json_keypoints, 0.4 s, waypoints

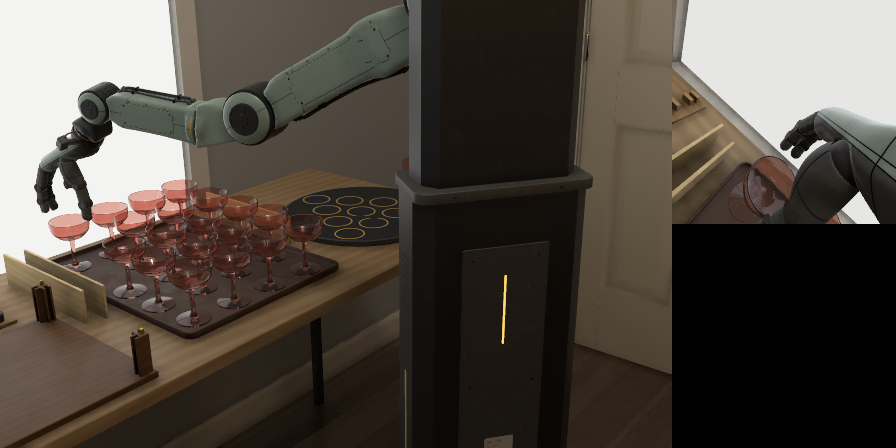R 555 664 922, 0 0 -100, 71 71 0, 95, tips 19 -1 149, 31 113 150, 8 113 150, -14 48 79. Camera -1223 453 1509, 92 -19 -35, -21 -98 -3
{"arm": {"points": [555.4, 664.0, 1042.3, 514.5, 623.2, 922.4, 595.9, 704.7, 922.2], "thumb": [19.4, -0.9, 148.8], "index": [31.0, 113.2, 149.7], "middle": [8.0, 113.5, 149.9], "ring": [-13.6, 48.1, 79.3]}}

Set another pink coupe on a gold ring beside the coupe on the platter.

{"arm": {"points": [559.8, 664.5, 1020.6, 521.5, 626.3, 900.7, 597.8, 702.6, 900.5], "thumb": [19.4, 2.1, 148.8], "index": [31.0, 109.0, 149.7], "middle": [8.0, 110.5, 149.8], "ring": [-13.6, 48.1, 80.3]}}
